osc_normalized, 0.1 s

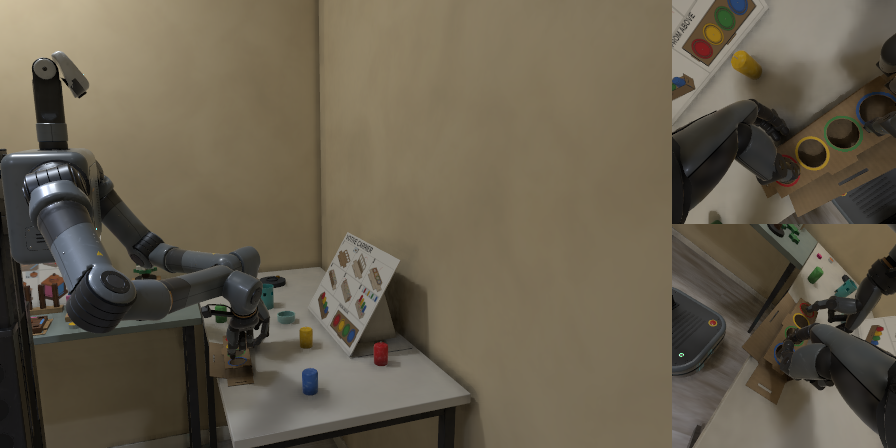R 435 -174 49, 0 -15 -99, 11 98 -15, 0, tips 35 78 94, 29 109 122, 6 41 65, -13 37 59. L 481 -6 40, -51 8 -86, -85 9 52, 47, tips 17 -16 124, 26 -79 125, 6 -81 125, -13 -40 66. Base. Camera 233 -1392 622, 35 92 -18, 93 -36 -1

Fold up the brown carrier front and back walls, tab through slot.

[0.000, 0.000, 0.000, 0.000, 0.000, 0.000, 1.00, 0.000, 0.000, 0.000, 0.000, 0.008, -0.002, 0.000, 0.000, 0.000, 0.000, 0.000, 0.000, -0.019, -0.001, -0.021, 0.000, 0.000, 0.000, 0.04, 0.000, 0.000, 0.000, 0.000, 0.000, 0.000, 0.000, 0.000, 0.000, 0.000, 0.000, 0.000, 0.000, 0.000, 0.000]
